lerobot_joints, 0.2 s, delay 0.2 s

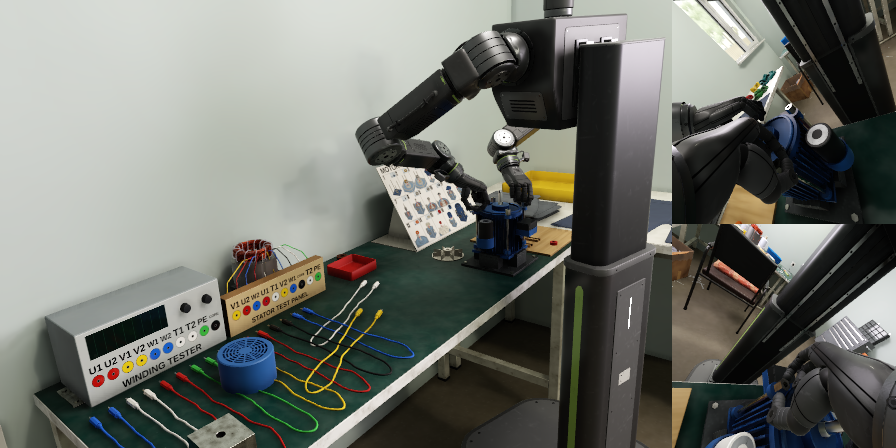R joints 62 42 -110 115 99 -62 -95, 218 -101 169, -9 5 -99, -92 37 10, 10, tips 15 23 90, 15 55 92, 5 37 62, -8 33 54, -18 33 48. L joints 52 32 -93 102 96 -58 -76, 285 11 166, -8 -8 -99, 69 71 -11, 0, tips 18 -35 90, 16 -43 92, 6 -38 53, -9 -36 47, -18 -35 43. Torso joints 871. Base. Camera -779 1151 627, 81 -50 -29, -55 -83 -8
{"right_j1.pos": 61.8, "right_j2.pos": 41.6, "right_j3.pos": -109.9, "right_j4.pos": 114.9, "right_j5.pos": 99.3, "right_j6.pos": -61.5, "right_j7.pos": -94.8, "right_grip.pos": 12, "right_thumb_x.pos": 14.7, "right_thumb_y.pos": 23.4, "right_thumb_z.pos": 90.5, "right_index_x.pos": 14.6, "right_index_y.pos": 55.0, "right_index_z.pos": 92.0, "right_middle_x.pos": 5.5, "right_middle_y.pos": 36.7, "right_middle_z.pos": 61.7, "right_ring_x.pos": -8.2, "right_ring_y.pos": 33.0, "right_ring_z.pos": 54.1, "right_little_x.pos": -18.3, "right_little_y.pos": 33.3, "right_little_z.pos": 48.0, "left_j1.pos": 52.0, "left_j2.pos": 32.0, "left_j3.pos": -93.1, "left_j4.pos": 102.4, "left_j5.pos": 96.1, "left_j6.pos": -57.9, "left_j7.pos": -76.2, "left_grip.pos": 0, "left_thumb_x.pos": 18.0, "left_thumb_y.pos": -34.6, "left_thumb_z.pos": 89.6, "left_index_x.pos": 16.4, "left_index_y.pos": -42.6, "left_index_z.pos": 91.7, "left_middle_x.pos": 5.7, "left_middle_y.pos": -38.1, "left_middle_z.pos": 52.6, "left_ring_x.pos": -8.9, "left_ring_y.pos": -36.2, "left_ring_z.pos": 47.1, "left_little_x.pos": -18.5, "left_little_y.pos": -35.3, "left_little_z.pos": 42.6, "t1.pos": 870.6, "forward.pos": 0.0, "left.pos": 0.0, "turn_left.pos": 0.0}

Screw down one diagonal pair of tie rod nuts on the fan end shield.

{"right_j1.pos": 62.9, "right_j2.pos": 38.9, "right_j3.pos": -110.6, "right_j4.pos": 113.4, "right_j5.pos": 100.2, "right_j6.pos": -65.1, "right_j7.pos": -98.6, "right_grip.pos": 12, "right_thumb_x.pos": 14.8, "right_thumb_y.pos": 23.4, "right_thumb_z.pos": 90.4, "right_index_x.pos": 14.6, "right_index_y.pos": 55.2, "right_index_z.pos": 91.9, "right_middle_x.pos": 5.5, "right_middle_y.pos": 36.6, "right_middle_z.pos": 62.6, "right_ring_x.pos": -8.2, "right_ring_y.pos": 33.2, "right_ring_z.pos": 55.5, "right_little_x.pos": -17.9, "right_little_y.pos": 32.7, "right_little_z.pos": 50.2, "left_j1.pos": 52.4, "left_j2.pos": 31.3, "left_j3.pos": -92.8, "left_j4.pos": 101.5, "left_j5.pos": 96.6, "left_j6.pos": -58.4, "left_j7.pos": -76.3, "left_grip.pos": 0, "left_thumb_x.pos": 15.9, "left_thumb_y.pos": -43.7, "left_thumb_z.pos": 83.6, "left_index_x.pos": 18.3, "left_index_y.pos": -31.7, "left_index_z.pos": 83.7, "left_middle_x.pos": 5.7, "left_middle_y.pos": -38.1, "left_middle_z.pos": 52.5, "left_ring_x.pos": -9.1, "left_ring_y.pos": -36.5, "left_ring_z.pos": 47.0, "left_little_x.pos": -18.0, "left_little_y.pos": -34.5, "left_little_z.pos": 43.2, "t1.pos": 871.2, "forward.pos": 0.1, "left.pos": 0.0, "turn_left.pos": 0.0}
